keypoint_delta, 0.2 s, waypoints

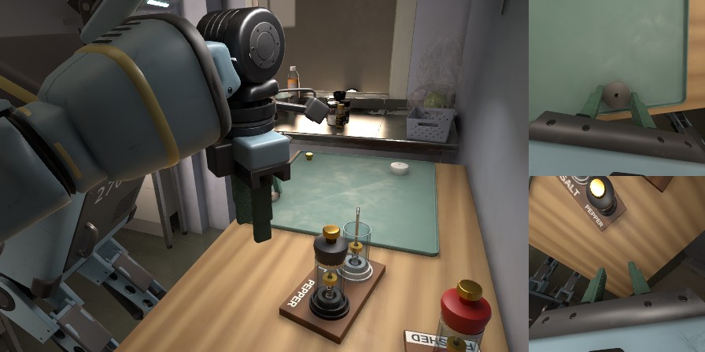R -27 232 380, 0 100 0, 48 0 -88, 39. L -4 429 845, 21 96 -18, -67 0 -74, 46. Base. Camera 1272, -2 41 91, 100 5 0

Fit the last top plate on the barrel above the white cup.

L500485500504500504496499495 B500500500
